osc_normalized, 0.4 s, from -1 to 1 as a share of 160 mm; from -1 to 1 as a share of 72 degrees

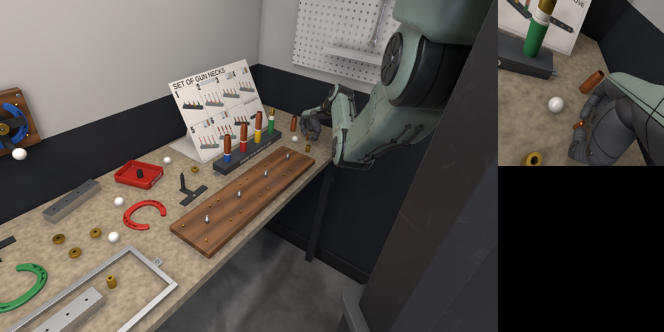R 792 -112 15, 0 0 -100, 97 26 0, 8, tips 22 36 129, 24 74 131, 8 52 89, -14 48 80. Base. Camera -289 299 644, 81 -13 -57, -12 -99 5

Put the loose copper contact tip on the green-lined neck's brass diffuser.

[-0.005, 0.001, -0.016, 0.000, 0.000, 0.000, 0.88, 0.000, 0.006, -0.005, 0.002, 0.001, -0.003, 0.000, -0.001, 0.010, 0.000, 0.000, 0.000, 0.000, 0.000, 0.000]
